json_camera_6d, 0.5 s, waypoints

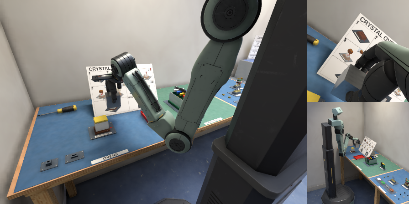R -208 -33 720, -16 76 63, -39 -63 67, 51, tips 20 20 149, 31 89 150, 8 90 149, -14 51 67. Base. Camera 483, 6 -89 -46
{"arm": {"position": [-0.208, -0.033, 0.720], "rotation": [-0.908, 0.138, -0.396, -0.389, -0.632, 0.671], "gripper": 0.051, "thumb": [0.020, 0.020, 0.149], "index": [0.031, 0.089, 0.150], "middle": [0.008, 0.090, 0.149], "ring": [-0.014, 0.051, 0.067]}, "base": [0.000, 0.000, 0.000]}

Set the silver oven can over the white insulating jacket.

{"arm": {"position": [-0.257, 0.023, 0.662], "rotation": [-0.884, 0.168, -0.437, -0.438, -0.626, 0.645], "gripper": 0.037, "thumb": [0.021, 0.034, 0.147], "index": [0.030, 0.083, 0.149], "middle": [0.008, 0.084, 0.149], "ring": [-0.014, 0.051, 0.067]}, "base": [0.000, 0.000, 0.000]}
